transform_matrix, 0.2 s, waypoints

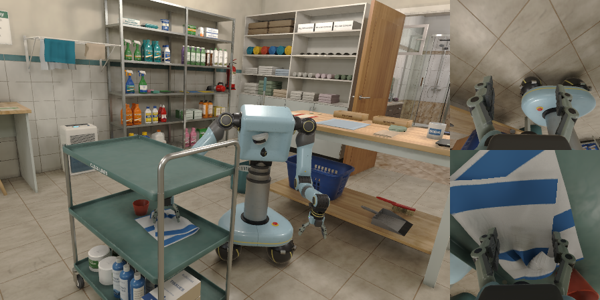R 521 -512 502, 1 1 -100, 29 -96 0, 93. L 450 241 420, -23 0 -97, 0 -100 0, 104. Camera 1790 -269 1233, -96 2 -27, 0 100 6
right matrix: 0.957 0.288 0.015 0.521 0.288 -0.957 0.006 -0.512 0.016 -0.001 -1.000 0.502; gripper: 0.093
left matrix: 0.974 0.000 -0.226 0.450 0.000 -1.000 -0.002 0.241 -0.226 0.002 -0.974 0.420; gripper: 0.104

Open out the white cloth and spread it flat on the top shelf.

right matrix: 0.958 0.288 0.012 0.522 0.288 -0.958 0.004 -0.513 0.012 -0.001 -1.000 0.486
left matrix: 0.974 0.000 -0.225 0.450 0.000 -1.000 0.000 0.240 -0.225 0.000 -0.974 0.419
